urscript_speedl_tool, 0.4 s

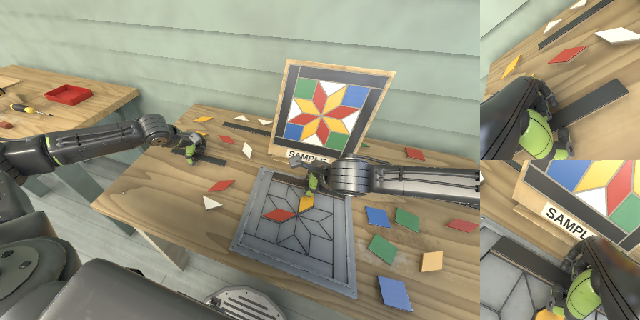R 208 467 324, -12 99 4, 33 0 94, 12, tips 17 28 106, 17 65 108, 7 45 62, -10 42 56, -22 41 51. L -147 477 455, 11 99 -4, -33 0 -95, 20, tips 17 -22 107, 17 -72 107, 6 -43 74, -10 -40 66, -21 -39 59. Base. Camera 476, 0 73 68, 100 0 0

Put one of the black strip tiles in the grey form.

speedl(in_tool([0.000, -0.002, 0.001, 0.00, 0.00, 0.00]), a=5) # right
rq_move(255) # right
set_thumb([0.000, 0.000, 0.000]) # right
set_index([0.000, 0.000, 0.000]) # right
set_middle([0.000, 0.000, 0.000]) # right
set_ring([0.000, 0.000, 0.000]) # right
set_little([0.000, 0.000, 0.000]) # right
speedl(in_tool([-0.001, -0.001, 0.015, 0.00, 0.00, 0.00]), a=5) # left
rq_move(202) # left
set_thumb([0.000, 0.000, 0.000]) # left
set_index([0.000, 0.000, 0.000]) # left
set_middle([0.000, 0.000, 0.000]) # left
set_ring([0.000, 0.000, 0.000]) # left
set_little([0.000, 0.000, 0.000]) # left
set_base([0.000, 0.000, 0.000])
